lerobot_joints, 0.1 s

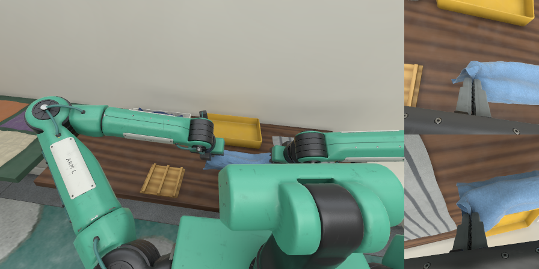R joints 125 43 -105 136 -100 73 -84, 479 -123 168, 54 11 -83, -2 99 11, 3. L joints 121 43 -102 132 -100 71 -93, 495 110 167, 52 -17 -84, -13 -98 12, 3. Torso joints 472. Base. Camera -68 114 698, 78 5 -62, 9 -100 4
{"right_j1.pos": 125.2, "right_j2.pos": 43.0, "right_j3.pos": -105.5, "right_j4.pos": 135.5, "right_j5.pos": -99.7, "right_j6.pos": 73.0, "right_j7.pos": -84.3, "right_grip.pos": 2, "left_j1.pos": 120.7, "left_j2.pos": 43.2, "left_j3.pos": -102.3, "left_j4.pos": 132.5, "left_j5.pos": -99.9, "left_j6.pos": 71.2, "left_j7.pos": -92.7, "left_grip.pos": 2, "t1.pos": 472.1, "forward.pos": 0.0, "left.pos": 0.0, "turn_left.pos": 0.0}

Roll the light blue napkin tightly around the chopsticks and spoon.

{"right_j1.pos": 125.0, "right_j2.pos": 43.1, "right_j3.pos": -105.4, "right_j4.pos": 135.1, "right_j5.pos": -98.7, "right_j6.pos": 72.9, "right_j7.pos": -85.0, "right_grip.pos": 3, "left_j1.pos": 120.6, "left_j2.pos": 43.1, "left_j3.pos": -102.2, "left_j4.pos": 131.9, "left_j5.pos": -98.9, "left_j6.pos": 71.3, "left_j7.pos": -93.3, "left_grip.pos": 0, "t1.pos": 472.1, "forward.pos": 0.0, "left.pos": 0.0, "turn_left.pos": 0.0}
